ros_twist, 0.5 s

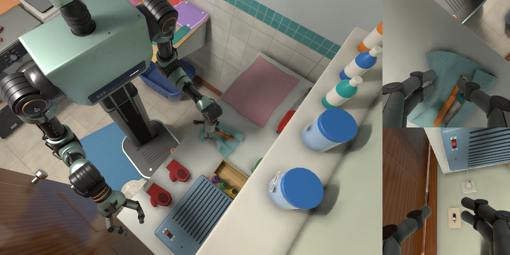R 511 -261 1211, 77 0 -64, 0 100 0, 45, tips 0 -32 145, 12 31 146, -12 30 146. L 360 256 920, 1 0 -100, -69 72 0, 31, tips 0 24 145, 12 -23 147, -12 -23 147. Base. Camera 617 -85 2033, -28 24 -93, 65 76 0

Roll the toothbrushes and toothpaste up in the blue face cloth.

right_twist: {linear: {x: 0.000, y: 0.000, z: 0.000}, angular: {x: 0.00, y: 0.00, z: 0.00}}
right_gripper: {position: 0.045}
right_thumb: {thumb_x: 0.000, thumb_y: 0.000, thumb_z: 0.000}
right_index: {index_x: 0.000, index_y: 0.000, index_z: 0.000}
right_middle: {middle_x: 0.000, middle_y: 0.000, middle_z: 0.000}
left_twist: {linear: {x: -0.016, y: -0.020, z: -0.052}, angular: {x: 0.00, y: 0.00, z: 0.24}}
left_gripper: {position: 0.040}
left_thumb: {thumb_x: 0.000, thumb_y: 0.005, thumb_z: 0.000}
left_index: {index_x: 0.000, index_y: -0.005, index_z: 0.000}
left_middle: {middle_x: 0.000, middle_y: -0.007, middle_z: 0.000}
cmd_vel: {linear: {x: 0.000, y: 0.000}, angular: {z: 0.000}}
